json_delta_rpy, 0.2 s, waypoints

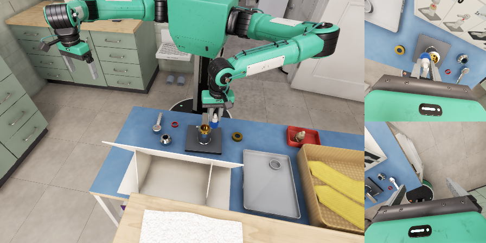R 699 -240 301, 0 0 -100, 0 -100 0, 110. L 593 287 176, 0 1 -100, 46 -89 -1, 22. Camera 1162 432 759, -61 -31 -72, -44 90 -1

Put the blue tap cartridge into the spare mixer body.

{"right": {"position": {"x": 0.0, "y": -0.4, "z": 0.0}, "rotation": {"roll": 0.1, "pitch": -0.1, "yaw": 0.0}}, "left": {"position": {"x": 0.7, "y": -26.7, "z": -1.0}, "rotation": {"roll": 0.0, "pitch": 0.1, "yaw": -6.0}, "grip": 0.00}}
